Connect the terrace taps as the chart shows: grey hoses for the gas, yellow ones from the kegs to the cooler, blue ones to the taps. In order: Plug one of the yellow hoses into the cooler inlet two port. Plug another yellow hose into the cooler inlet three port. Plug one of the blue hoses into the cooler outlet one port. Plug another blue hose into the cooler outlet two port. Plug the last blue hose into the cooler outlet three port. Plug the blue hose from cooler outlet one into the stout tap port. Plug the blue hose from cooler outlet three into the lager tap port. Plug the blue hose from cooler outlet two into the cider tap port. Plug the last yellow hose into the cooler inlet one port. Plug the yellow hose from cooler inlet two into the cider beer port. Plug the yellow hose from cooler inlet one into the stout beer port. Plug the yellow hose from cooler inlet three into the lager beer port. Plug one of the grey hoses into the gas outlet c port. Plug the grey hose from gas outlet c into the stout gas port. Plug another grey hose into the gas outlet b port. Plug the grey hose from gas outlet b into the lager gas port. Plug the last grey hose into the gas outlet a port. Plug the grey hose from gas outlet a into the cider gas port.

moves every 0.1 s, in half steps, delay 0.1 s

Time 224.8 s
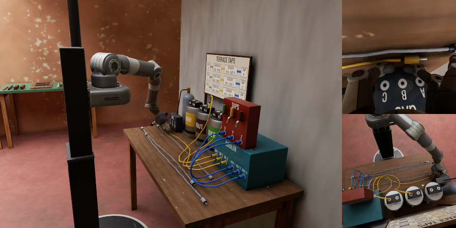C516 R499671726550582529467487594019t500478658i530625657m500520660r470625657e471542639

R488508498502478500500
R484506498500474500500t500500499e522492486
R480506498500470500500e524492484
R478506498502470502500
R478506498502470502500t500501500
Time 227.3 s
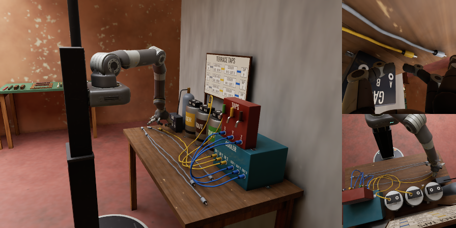C516 R488662725511587549406493535017t500479658i530625657m500519660r470625657e477520636

R498494494492478500500
R496492498490474500500m500501500
R496492498490476500500
R496492498490476500500
R498492494488476500500
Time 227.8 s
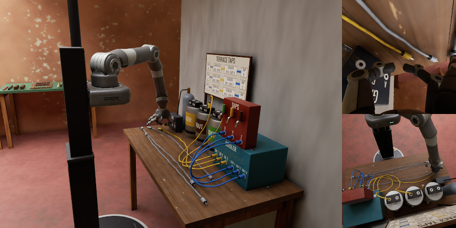C516 R487660724502590543401495516018t500479658i530625657m500520660r470625657e467516642

R496494494488476500500
R494494496490474500500
R494494496486464500500
R494490494482454500500
R492490494480452500500
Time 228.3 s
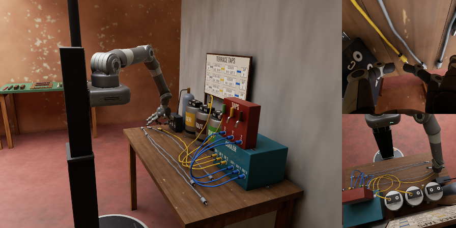C516 R486659722491595531401495486018t500479658i530625657m500520660r470625657e459517646

R490490494480452500500
R492490494482456500500
R494492494486464500500
R496494496490474500500
R496498498494484500500
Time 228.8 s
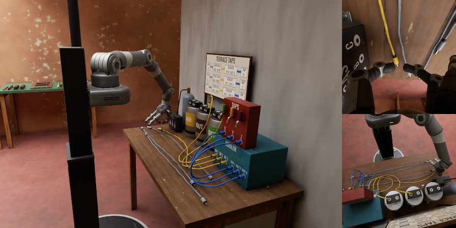C516 R484656720483598510414490449018t500479658i530625657m500520660r470625657e455524648

R498498500496492500500
hold
hold
hold
R502512502502496498500t500501500m500497499
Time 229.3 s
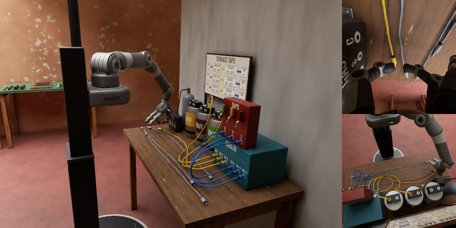C516 R483656720482598507417489445018t500479658i530625657m500520660r470625657e455527648

R502524506502490496500t500505498i500495504m500492496r500497502
R504540510504482494500t500502499i500499501m500497498r500499500e506542496
R506550514506476494500t500505498i500495504m500493497r500498502
R506552510506478494500t500499501i500502498m500502502r500503497
R504546508504484494500r500505496
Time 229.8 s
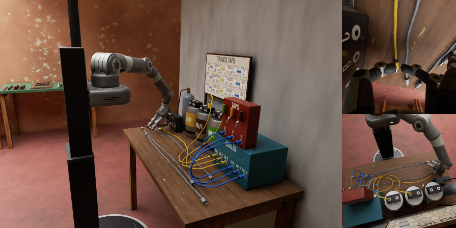C516 R484665722485599507426494433008t500482656i530621660m500513657r470619662e456537648

R500538506r500505496
R500530502502498498500m500502501
R502516500
hold
R500502500
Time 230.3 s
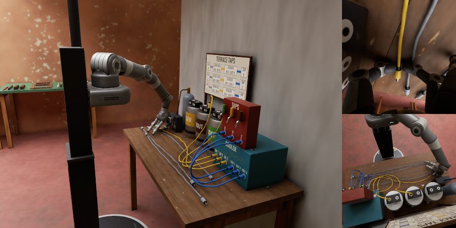C516 R485673723487599508430497429013t500481658i530624657m500517660r470624657e456548646

hold
hold
Rm500500501
Rt500505500m500496501
hold
R502502498t500505500m500495500
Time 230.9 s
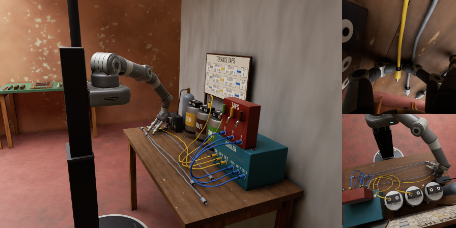C516 R485673723487599508430497429013t500481658i530624657m500517660r470624657e456548646

Rt500504500m500500499
R502504500t500503500m500500499
Rt500499500m500498499
Rt500504496i500497503m500487494r500497502
Rt500510492i500495505m500478487r500494505
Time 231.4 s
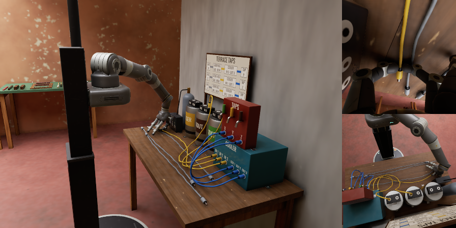C516 R485673723487599508430497429006t500486658i530624657m500515660r470624657e456548646

R502500500t500515489i500492506m500473482r500493506
R502488500t500515491i500492506m500476484r500492506
R500472500i500492506r500492506
R500450500i500492505m500478486r500492506
R500438500t500514492i500492505r500492505
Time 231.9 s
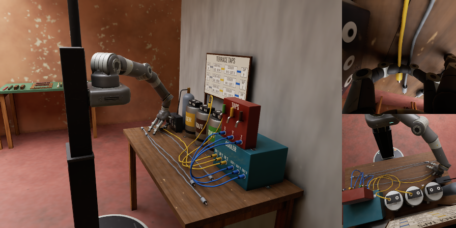C516 R485669723487599508430497429000t500489655i530614666m500508657r470613666e455540648

R500444500i500492505r500492505
R500460498t500515492i500492505m500477485r500492505
R500480498t500515491i500492505r500492504
R500494500i500491504m500476484
Ri500493504r500496502
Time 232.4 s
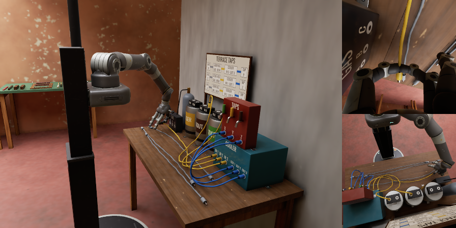C516 R485658723487599509430497429000t500490656i530601673m500509658r470600674e454530649

Ri500495502r500495502
hold
hold
Rt500515490
hold
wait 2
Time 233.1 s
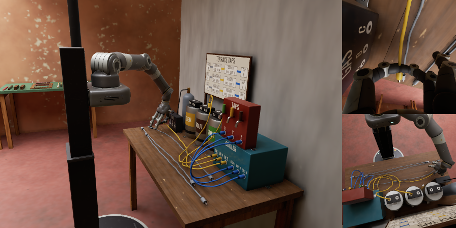C516 R485658723487599508430497429000t500490656i530594676m500508658r470594676e454531649

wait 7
Rm500476484
hold
hold
hold
hold
Rt500516490
hold
hold
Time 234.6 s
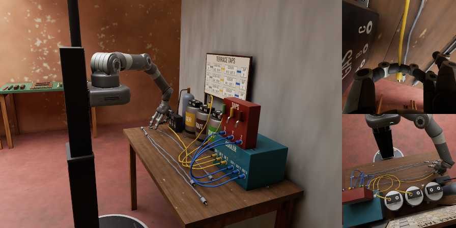C516 R485658723487599508430497429000t500490657i530594676m500508658r470594676e454531649

Rm500475483
hold
Rt500516489
R500492498
R500476498
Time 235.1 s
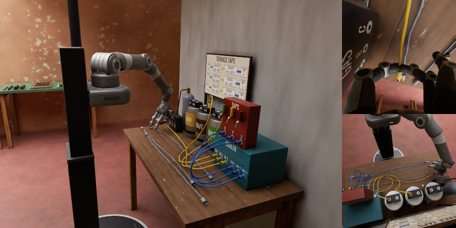C516 R485658723487599508430497429000t500490657i530594676m500508658r470594676e455531649

R504452498502500498500
R510428492502500494500e492416496
R520416484506498486500e482394494
R534422472510496474500e458390495
R547432463514496466500e446396491
